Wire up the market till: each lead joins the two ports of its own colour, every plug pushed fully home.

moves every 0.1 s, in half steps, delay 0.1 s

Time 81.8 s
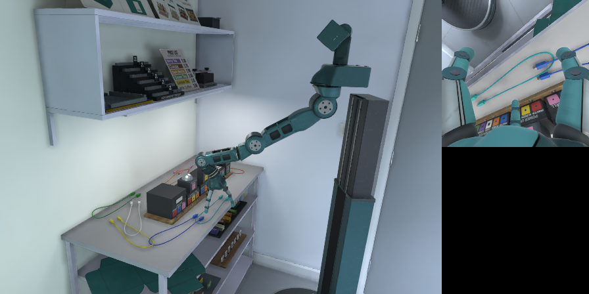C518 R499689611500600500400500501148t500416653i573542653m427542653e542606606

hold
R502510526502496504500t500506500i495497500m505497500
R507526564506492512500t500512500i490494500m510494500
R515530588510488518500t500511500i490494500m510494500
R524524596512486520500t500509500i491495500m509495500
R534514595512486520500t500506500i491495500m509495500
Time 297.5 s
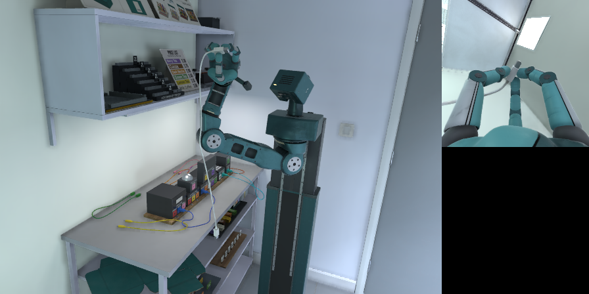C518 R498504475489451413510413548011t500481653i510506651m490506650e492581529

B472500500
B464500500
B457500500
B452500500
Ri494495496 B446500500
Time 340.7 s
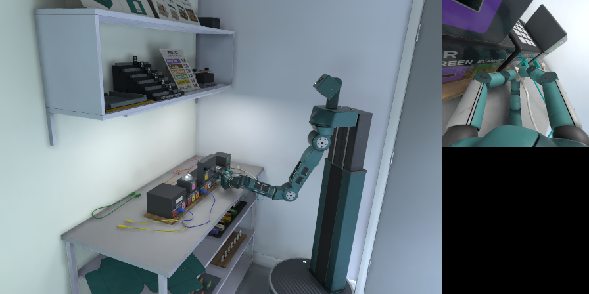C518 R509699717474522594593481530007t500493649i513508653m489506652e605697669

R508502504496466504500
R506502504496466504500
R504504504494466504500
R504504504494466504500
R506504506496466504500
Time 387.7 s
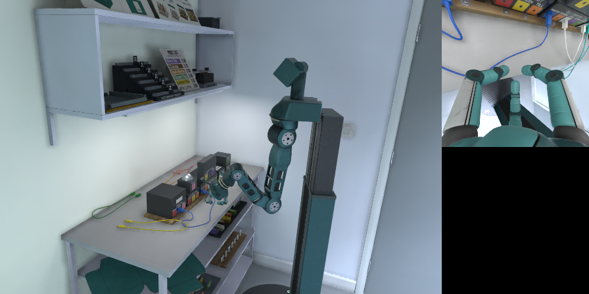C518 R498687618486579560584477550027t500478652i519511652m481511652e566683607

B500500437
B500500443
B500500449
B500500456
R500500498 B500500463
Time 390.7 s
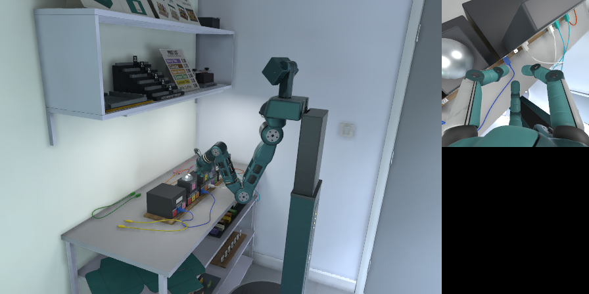C518 R483666656502580560600494504027t500478652i519511652m481511652e533678622

R417456543488522512500
R413472549482520508500
R415490557480518508500
R419510563480520508500
R423532559478520508500
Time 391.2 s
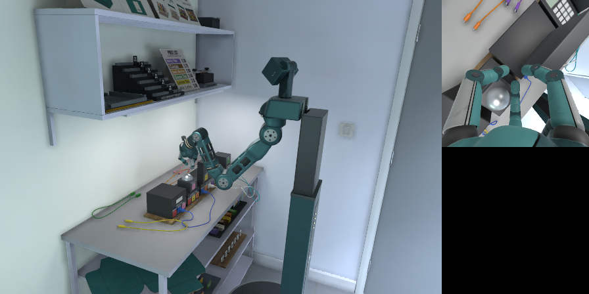C518 R460659669506588546599502484027t500478652i519511652m481511652e510665631

R427550553476520510500
R433564547476516510500
R437572545478512508500
R439574547478504506500
R443576549478498506500
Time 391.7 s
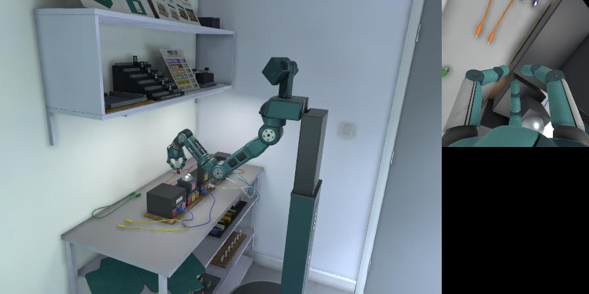C518 R441674683507597525595501468027t500478652i519511652m481511652e504657643

R445578549478496506500
R445580545478498506500
R451578539480502508500
R459576533482506510500
R474556522486506510500
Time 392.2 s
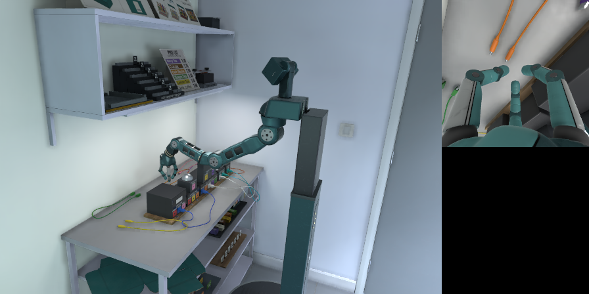C518 R426694695503600504594498467027t500478652i519511652m481511652e499646654

R490526508
R498508500
hold
hold
hold
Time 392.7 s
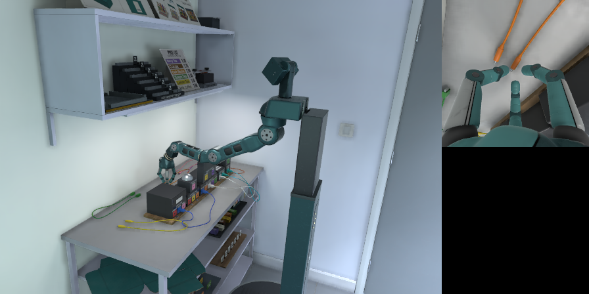C518 R424699696500600500594500465027t500478652i519511652m481511652e498641658

R500502500
R502502498
hold
hold
hold
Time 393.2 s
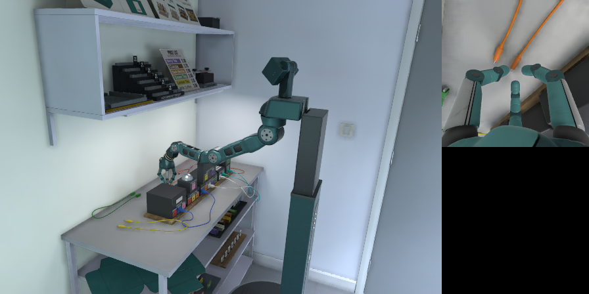C518 R424700696500600500594500465027t500478652i519511652m481511652e498642658

hold
R500490502e498488500
R500476500e498474500
R500472500e500470500
R500482500e500480500
hold
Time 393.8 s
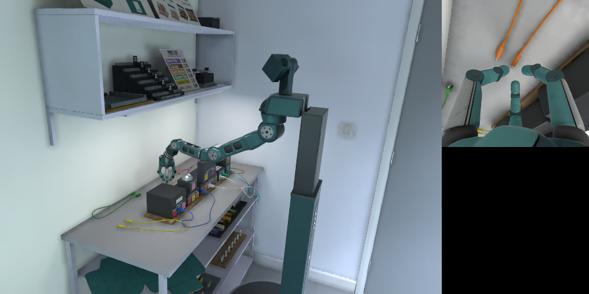C518 R424695696500600500594500465027t500478652i519511652m481511652e498637658

R500500500
hold
hold
hold
R514462496502498502500
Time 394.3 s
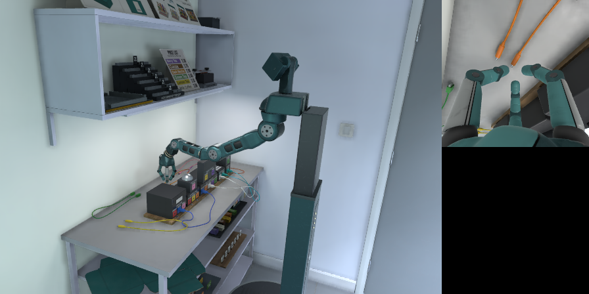C518 R424695696500600500594500465027t500478652i519511652m481511652e498637658

R530424494506496504500
R540410491508496504500
R542408489506496504500
R544406489506496506500
R544406489508496506500
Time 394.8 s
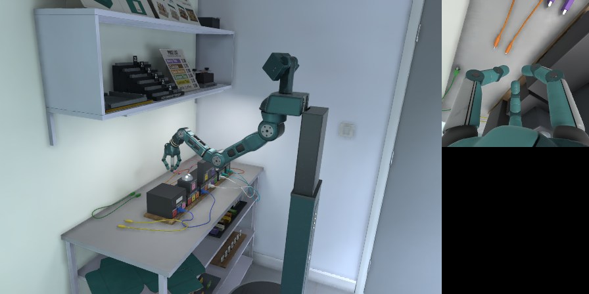C518 R433674694495600505595507469027t500478652i519511652m481511652e503645656

R544406491508496504500
R544406489506496504500
R544406489506496506500
R544406489508496506500
R544406489508496504500
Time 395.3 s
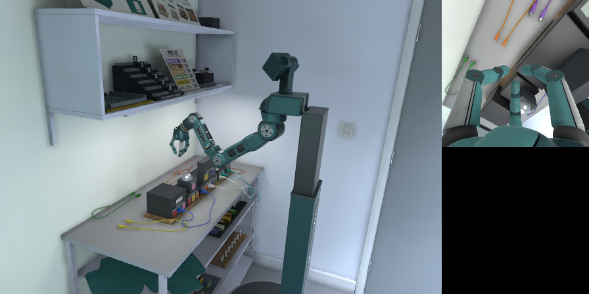C518 R444648691487598513595516473027t500478652i519511652m481511652e505645657

R544410489506496504500
R530438492504498504500
R512476498
hold
R498500500
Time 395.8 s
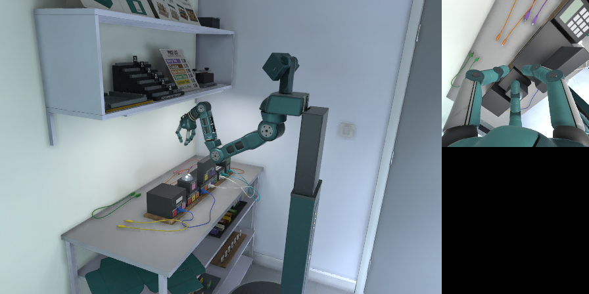C518 R452633690483597517595520476027t500478652i519511652m481511652e502640660

hold
hold
R502498500
hold
R500498502
hold
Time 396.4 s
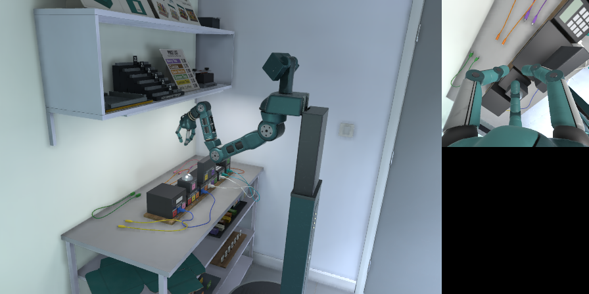C518 R452633690484597517595520476027t500478652i519511652m481511652e502639660

hold
hold
B497500500
B487500500
R502498498 B473500500
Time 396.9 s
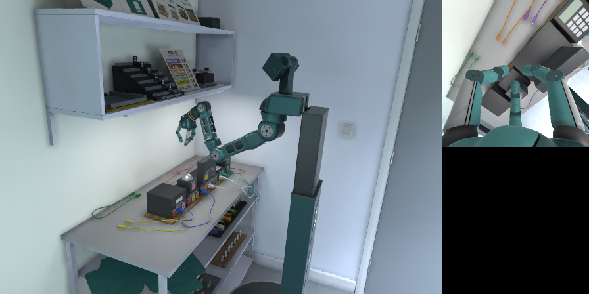C518 R452633690484597516595520476027t500478652i519511652m481511652e502639660

B465500500
B469500501
B483500500
B496500498
B502500492
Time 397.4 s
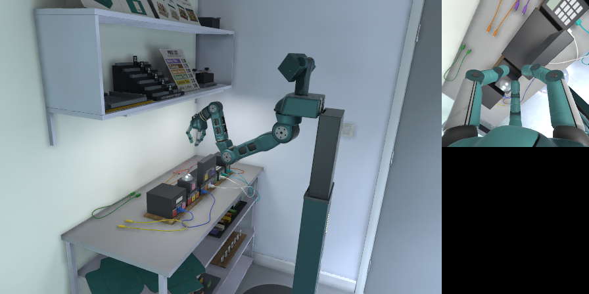C518 R467631682483597517595521476027t500478652i519511652m481511652e515639654

B502500485
B501500477
R514492496 B500500471
R510494498 B499500465
B499500459
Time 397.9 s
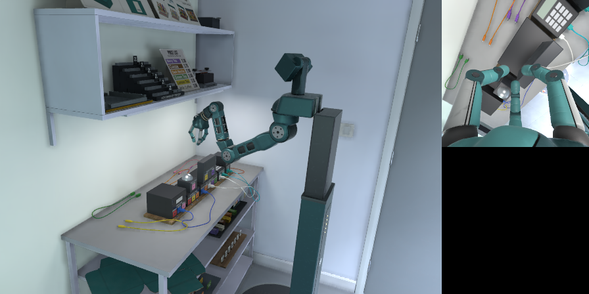C518 R471632693485597518593520469027t500478652i519511652m481511652e518639660

R494504504 B500500453
B501500447
B500500442
R506498500 B500500438
B500500434
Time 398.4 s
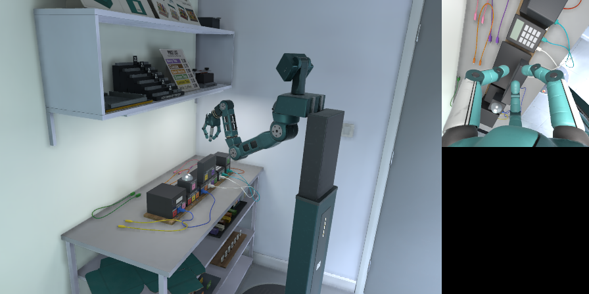C518 R490632716489597520585520451027t500478652i519511652m481511652e529639673

B500500430
B500500426
B500500423
B500500421
B500500419
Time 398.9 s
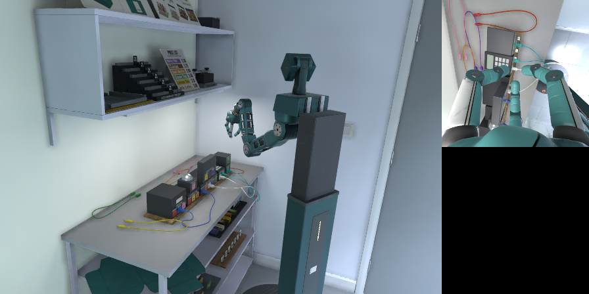C518 R525632741495597523568520429027t500478652i519511652m481511652e549639688

B500500418
B500500416
R500500500 B500500416
B500500417
B500500418
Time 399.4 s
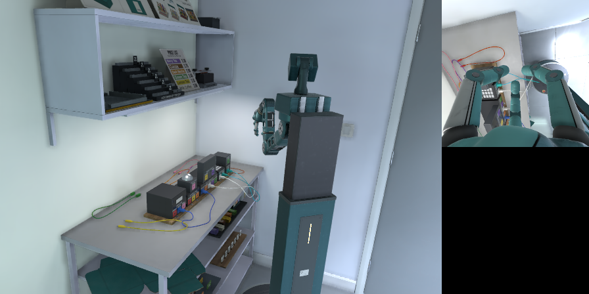C518 R570632755502597523542520412027t500478652i519511652m481511652e577639698

B500500419
B500500421
B500500424
B500500427
B500500431
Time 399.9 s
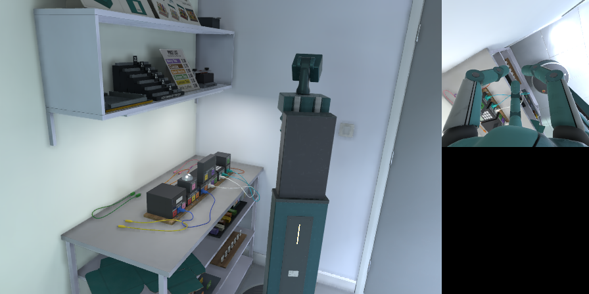C518 R615632755509597521514520403027t500478652i519511652m481511652e605639698

B500500435
B500500439
B500500444
R498500500 B500500450
B500500456
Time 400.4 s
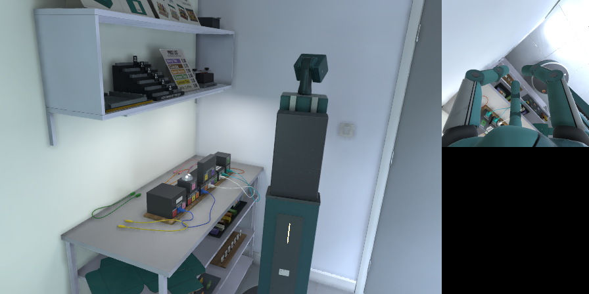C518 R650632746514597519491520402027t500478652i519511652m481511652e627639693

R498500502 B500500461
B500500467
R498498500 B500500474
R498498500 B500500481
B500500488
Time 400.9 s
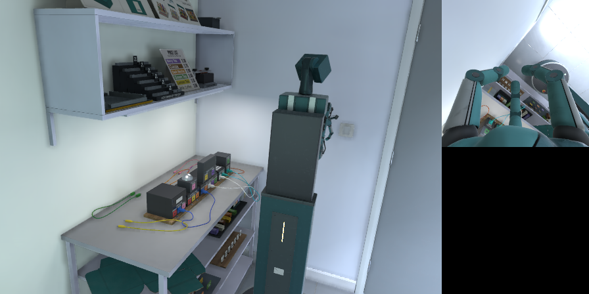C518 R667632738516597517478520404027t500478652i519511652m481511652e638639688

R498500502 B500500494
B496500498
B488500500
B485500501
B490500501
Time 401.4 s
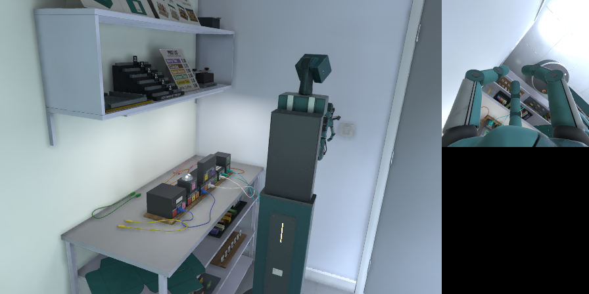C518 R668633735516597516477519405027t500478652i519511652m481511652e639639685

B497500503
B500500508
B501500515
B500500522
R496498496 B500500529
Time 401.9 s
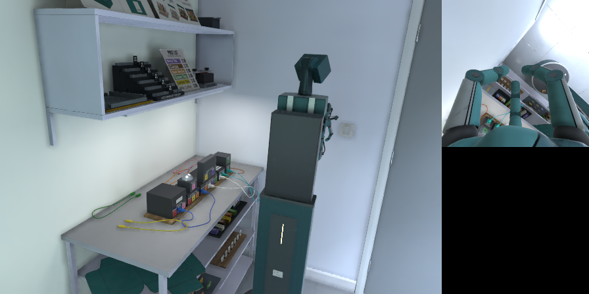C518 R663633736516597517480520404027t500478652i519511652m481511652e636639683

R494496494 B500500535
B500500541
B500500547
R500502504 B500500552
B500500557
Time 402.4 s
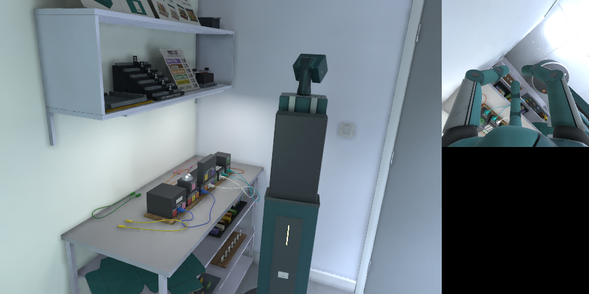C518 R641632744513597519495520402027t500478652i519511652m481511652e624639689

B500500561
B500500566
B500500570
R500500502 B500500573
B500500576
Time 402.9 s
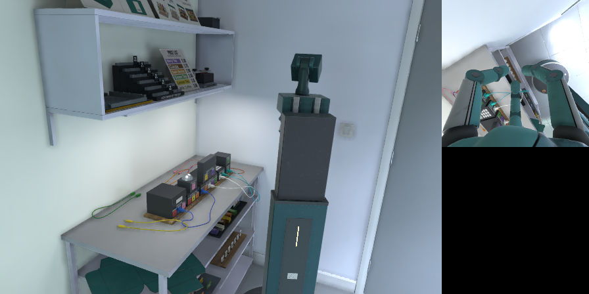C518 R604632752508597522519520404027t500478652i519511652m481511652e602639694

B500500579
B500500581
B500500582
B500500584
B500500584
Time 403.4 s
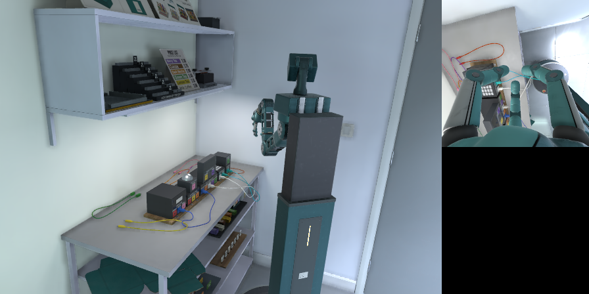C518 R559632749501597523547520414027t500478652i519511652m481511652e574639693

B500500584
B500500583
R500500498 B500500581
B500500579
B500500577
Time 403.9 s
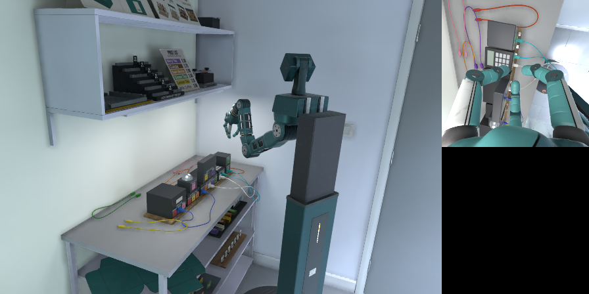C518 R514632732494597522572520433027t500478652i519511652m481511652e547639683

B500500574
B500500570
B500500567
B500500563
B500500558
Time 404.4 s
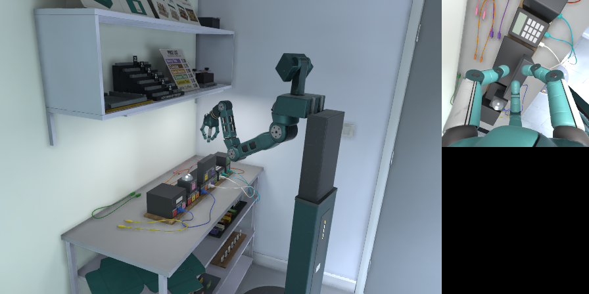C518 R482632706488597520587520455027t500478652i519511652m481511652e526639668

B500500552
B500500547
R502500502 B500500541
B500500535
B500500529
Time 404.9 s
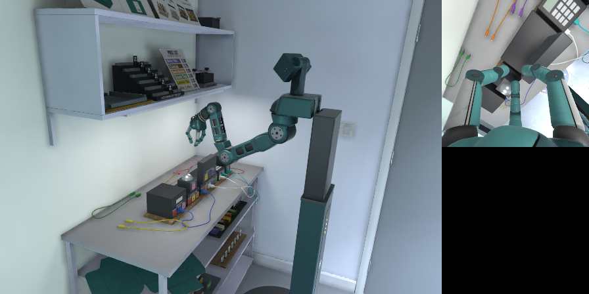C518 R466632684485597517594520472027t500478652i519511652m481511652e515639654

B500500523
B500500516
R502500502 B500500509
B502500503
B512500500
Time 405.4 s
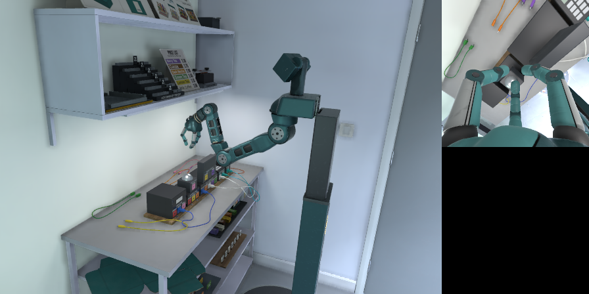C518 R461632676483597516596520478027t500478652i519511652m481511652e511639648

R498500502 B526500499
B534500500
B530500500
B517500500
hold
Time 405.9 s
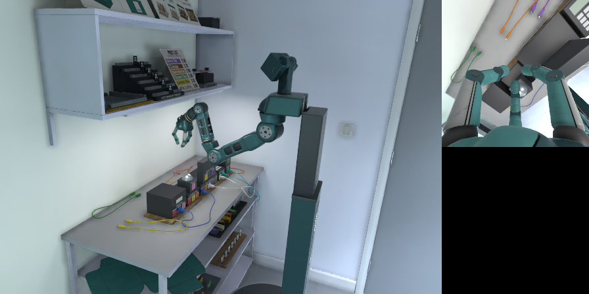C518 R446634682484597516596519478027t500478652i519511652m481511652e500639653

hold
hold
hold
hold
hold
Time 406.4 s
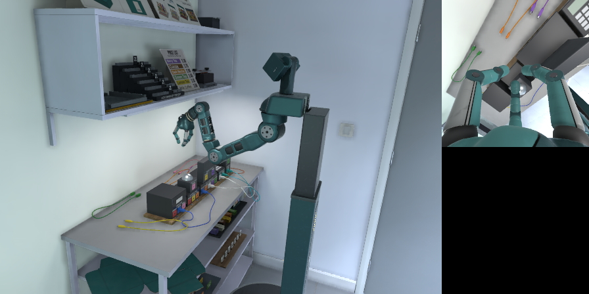C518 R449632681483597516596520478027t500478652i519511652m481511652e499639654

hold
hold
hold
R482544510496502498500
R462588519494504494500
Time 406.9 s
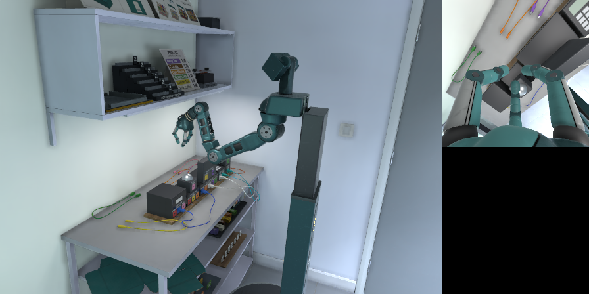C518 R448633682483597516595520478027t500478652i519511652m481511652e499639654

R458604523494504494500
R460600521494504496500
R464600519492504496500
R462600519492504496500
R460602519494504498500
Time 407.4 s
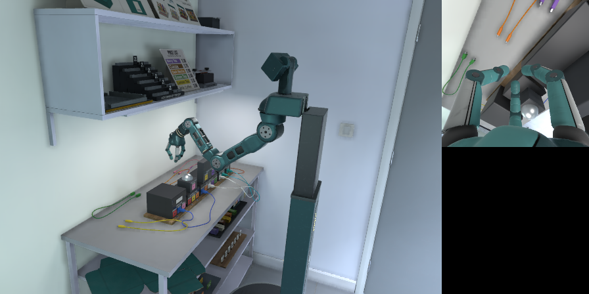C518 R437661687490599509596512473027t500478652i519511652m481511652e503647651

R460604519494504498500
R462604519494504496500
R464600519494504498500
R464598517496504498500
R468592517496504500500
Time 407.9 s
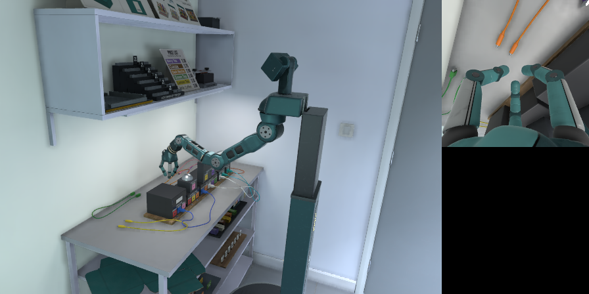C518 R426691693495600503595506469027t500478652i519511652m481511652e501644652

R478562510498504500500
R492524504
hold
hold
R508508516500498502500
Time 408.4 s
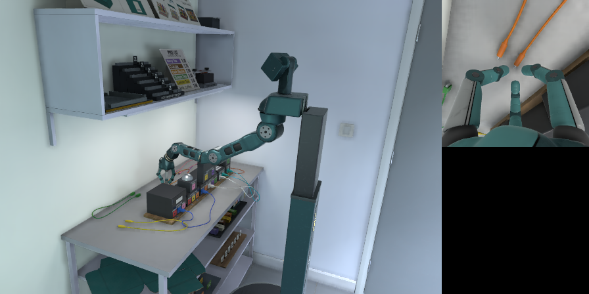C518 R423699694495600502594505467027t500478652i519511652m481511652e499640653

R512520530
R510528524
R504530512
R502522504
R500514500t500503500i499499500m502499500
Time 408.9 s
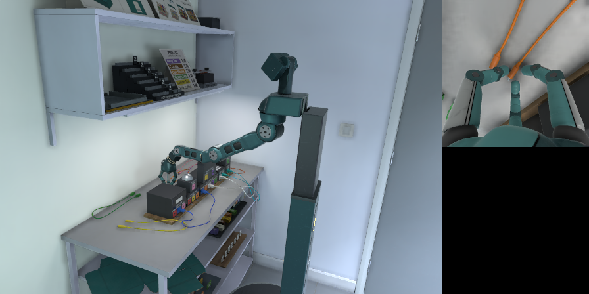C518 R425705699495600502594505468027t500478652i519511652m481511652e499638656

Rt500505500i497498500m504498500
R500506500t500505500
Rt500505500i497498501m503498501
R498506500t500505500i497498501m503498501
Rt500505500i497498501m504498501
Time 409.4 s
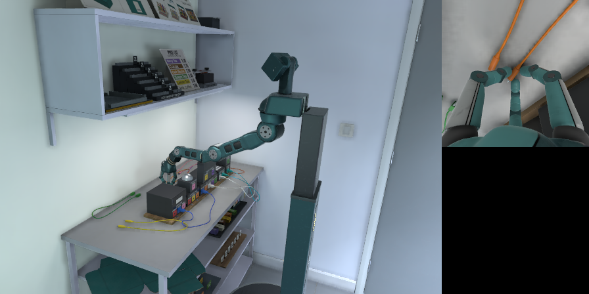C518 R425706699494600502594506468017t500484653i516509652m485509652e499637657

Rt500501499i499499499m501499499
Rt500508496i490495495m509495495
Rt500515492i482490489m517490489
Rt500519489i479488486m521488486
Ri481489487m517490489
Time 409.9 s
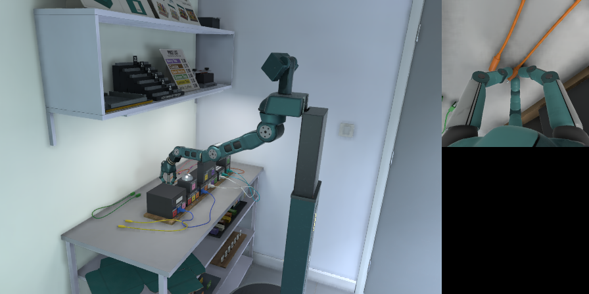C518 R425706699494600502594506468009t500485653i511506650m490506650e499636657

Rm517490489
Rt500520490
Rm515491489
R500502498
R500496498
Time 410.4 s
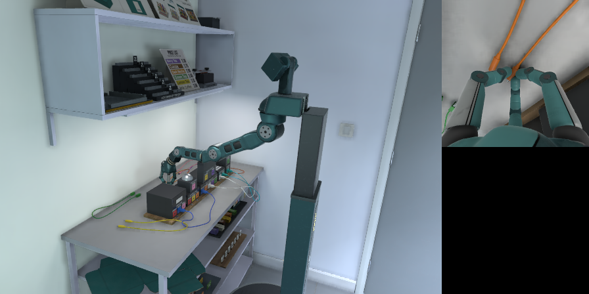C518 R425706699494600502594506468006t500484653i508505649m493504650e499636657

R500488498
R498478500
R500468500
R502452500
R502444500
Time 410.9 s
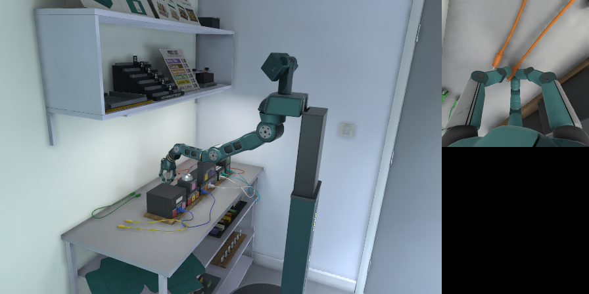C518 R425699699494600502595506468006t500483653i508505649m493504650e500639656

R500462500
R500486500
hold
hold
hold
hold
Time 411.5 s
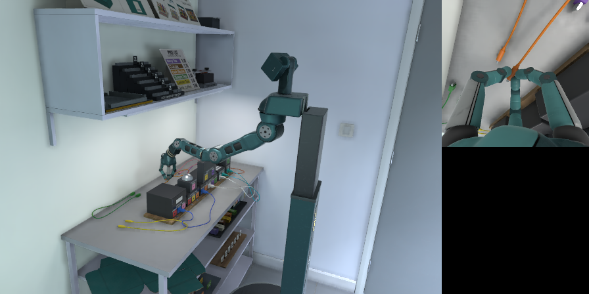C518 R425694699495600502594506468006t500483653i508505649m493504650e500639656

R498470500510492490500
R496442498522484482500
R496430496526482480500
R500430494526482480500
R500430494526482478500
